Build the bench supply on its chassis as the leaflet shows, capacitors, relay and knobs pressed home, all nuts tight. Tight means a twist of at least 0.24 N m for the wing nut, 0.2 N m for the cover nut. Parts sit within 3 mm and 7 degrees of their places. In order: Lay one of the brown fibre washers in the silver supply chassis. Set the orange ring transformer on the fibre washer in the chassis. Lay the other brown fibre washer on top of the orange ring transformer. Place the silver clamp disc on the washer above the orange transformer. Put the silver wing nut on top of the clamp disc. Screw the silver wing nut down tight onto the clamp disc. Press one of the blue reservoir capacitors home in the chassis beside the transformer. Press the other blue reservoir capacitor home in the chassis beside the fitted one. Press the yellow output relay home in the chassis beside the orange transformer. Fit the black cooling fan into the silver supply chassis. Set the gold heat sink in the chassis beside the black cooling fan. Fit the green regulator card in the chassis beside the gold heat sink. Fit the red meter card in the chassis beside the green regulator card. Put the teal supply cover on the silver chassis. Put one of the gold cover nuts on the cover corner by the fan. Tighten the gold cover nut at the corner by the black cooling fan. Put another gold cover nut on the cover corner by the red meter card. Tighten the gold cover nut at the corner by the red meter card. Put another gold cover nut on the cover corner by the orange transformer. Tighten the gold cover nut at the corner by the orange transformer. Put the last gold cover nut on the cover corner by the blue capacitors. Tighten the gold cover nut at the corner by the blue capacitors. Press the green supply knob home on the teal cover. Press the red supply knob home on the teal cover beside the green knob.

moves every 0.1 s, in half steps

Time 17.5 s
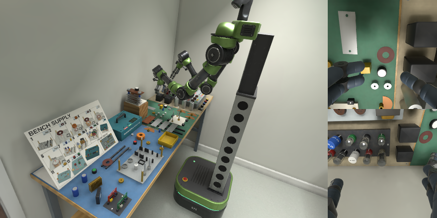C527 R535623672468593519461506408126t500425646i512574647m488574647e606631622 L505658633500600500554500584053t500536633i512466634m488466634e550620553

L505494498501506498500
hold
hold
hold
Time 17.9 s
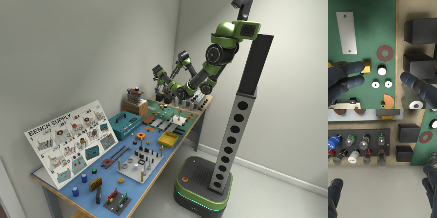C527 R535623672468593519461506408126t500425646i512574647m488574647e606631622 L505657633500600501556499583053t500536633i512466634m488466634e549619553

B504501500
B513502501
B524504502
B528504502
